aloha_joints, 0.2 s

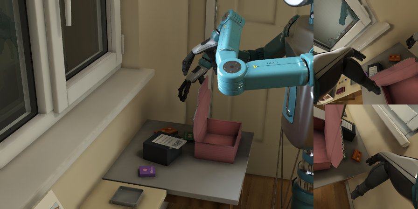R joints 31 45 -22 113 51 -75 6, 495 -251 131, -5 2 -100, 88 47 -3, 96, tips 15 -12 123, 21 106 124, 4 106 125. L joints 89 8 -65 109 47 -115 80, 473 -10 330, 0 0 -100, -100 0 0, 96, tips 15 12 123, 21 -106 124, 4 -106 125. Torso joints 267. Base. Camera 486 1638 890, 9 -92 -39, -100 -9 0
[1.559, 0.144, -1.133, 1.908, 0.822, -2.009, 1.402, 1.00, 0.015, 0.012, 0.123, 0.021, -0.106, 0.124, 0.004, -0.106, 0.125, 0.539, 0.787, -0.389, 1.968, 0.894, -1.301, 0.113, 1.00, 0.015, -0.012, 0.123, 0.021, 0.106, 0.124, 0.004, 0.106, 0.125, 0.267, 0.000, 0.000, 0.000]

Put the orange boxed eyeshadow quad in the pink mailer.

[1.559, 0.145, -1.132, 1.908, 0.822, -2.008, 1.402, 1.00, 0.015, 0.012, 0.123, 0.021, -0.106, 0.124, 0.004, -0.106, 0.125, 0.679, 0.647, -0.502, 1.779, 0.875, -1.265, -0.022, 1.00, 0.015, -0.012, 0.123, 0.021, 0.106, 0.124, 0.004, 0.106, 0.125, 0.267, 0.000, 0.000, 0.000]
